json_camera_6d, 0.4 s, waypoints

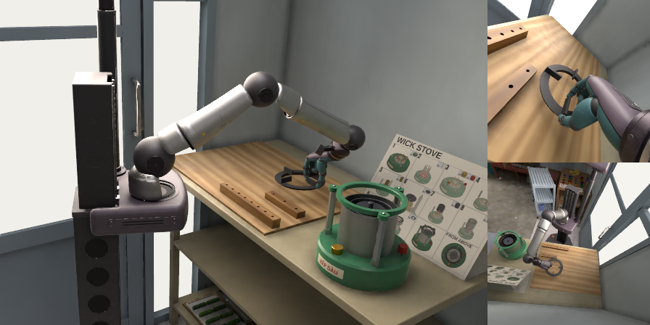R 233 62 1777, -12 89 44, -57 -42 70, 26, tips 15 18 124, 15 74 125, 6 45 63, -10 42 56, -22 41 51. Base. Camera 776, 6 -93 -37
{"arm": {"position": [0.233, 0.062, 1.777], "rotation": [-0.814, 0.166, -0.557, -0.569, -0.424, 0.705], "gripper": 0.026, "thumb": [0.015, 0.018, 0.124], "index": [0.015, 0.074, 0.125], "middle": [0.006, 0.045, 0.063], "ring": [-0.010, 0.042, 0.056], "little": [-0.022, 0.041, 0.051]}, "base": [0.000, 0.000, 0.000]}

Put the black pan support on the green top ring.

{"arm": {"position": [0.241, -0.001, 1.708], "rotation": [-0.939, 0.066, -0.336, -0.326, -0.474, 0.818], "gripper": 0.010, "thumb": [0.016, 0.039, 0.120], "index": [0.018, 0.054, 0.120], "middle": [0.006, 0.045, 0.063], "ring": [-0.011, 0.042, 0.056], "little": [-0.021, 0.041, 0.052]}, "base": [0.000, 0.000, 0.000]}
